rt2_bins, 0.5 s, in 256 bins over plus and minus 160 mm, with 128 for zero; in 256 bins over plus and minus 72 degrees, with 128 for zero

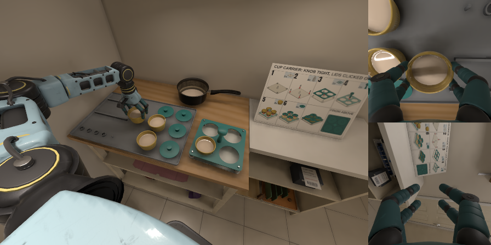R 472 -374 630, 98 8 -20, 20 2 98, 36, tips 19 -26 131, 19 26 131, -19 26 131, -19 -26 131. L 429 515 502, 0 0 -100, -26 97 0, 73, tips 18 45 131, 19 -45 131, -19 -44 131, -19 45 131. Base. Head 32 49. Camera 119 42 1010, 56 34 -75, 52 -85 0

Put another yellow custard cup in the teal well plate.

0 128 128 128 128 128 128 174 128 128 128 128 128 128 128 128 128 128 128 128 148 76 153 128 128 142 121 128 128 128 128 128 128 128 128 128 128 128 128 128 128 128 128 128
